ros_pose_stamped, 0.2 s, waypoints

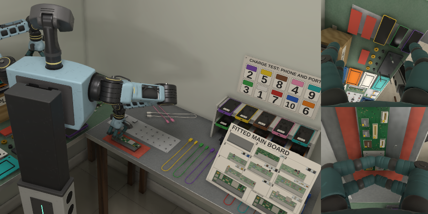R 343 -156 862, 3 7 -100, -94 35 0, 0, tips 19 -5 107, 19 6 107, -19 6 109, -19 -6 109. L 417 320 1177, 0 0 -100, 0 -100 0, 112, tips 19 66 131, 19 -66 131, -19 -66 131, -19 66 131. Base. Camera -1015 -670 1982, 83 18 -53, 25 -96 7
right_pose: {position: {x: 0.3432, y: -0.1556, z: 0.8616}, orientation: {x: -0.571, y: 0.820, z: 0.023, w: 0.033}}
right_gripper: {position: 0.0000}
right_thumb: {thumb_x: 0.0185, thumb_y: -0.0045, thumb_z: 0.1075}
right_index: {index_x: 0.0186, index_y: 0.0063, index_z: 0.1074}
right_middle: {middle_x: -0.0186, middle_y: 0.0058, middle_z: 0.1086}
right_ring: {ring_x: -0.0186, ring_y: -0.0056, ring_z: 0.1088}
left_pose: {position: {x: 0.4173, y: 0.3205, z: 1.1770}, orientation: {x: 1.000, y: 0.000, z: -0.001, w: 0.001}}
left_gripper: {position: 0.1117}
left_thumb: {thumb_x: 0.0186, thumb_y: 0.0661, thumb_z: 0.1310}
left_index: {index_x: 0.0186, index_y: -0.0661, index_z: 0.1310}
left_middle: {middle_x: -0.0186, middle_y: -0.0661, middle_z: 0.1310}
left_ring: {ring_x: -0.0186, ring_y: 0.0661, ring_z: 0.1310}
base: {forward: 0.0000, left: 0.0000, turn_left: 0.000}

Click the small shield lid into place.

right_pose: {position: {x: 0.3435, y: -0.1561, z: 0.8623}, orientation: {x: -0.570, y: 0.820, z: 0.025, w: 0.035}}
right_thumb: {thumb_x: 0.0186, thumb_y: -0.0010, thumb_z: 0.1059}
right_index: {index_x: 0.0186, index_y: 0.0000, index_z: 0.1048}
right_middle: {middle_x: -0.0186, middle_y: 0.0002, middle_z: 0.1048}
right_ring: {ring_x: -0.0186, ring_y: 0.0007, ring_z: 0.1040}
left_pose: {position: {x: 0.4180, y: 0.3202, z: 1.1770}, orientation: {x: 1.000, y: 0.000, z: -0.002, w: 0.001}}
base: {forward: 0.0000, left: 0.0001, turn_left: 0.000}
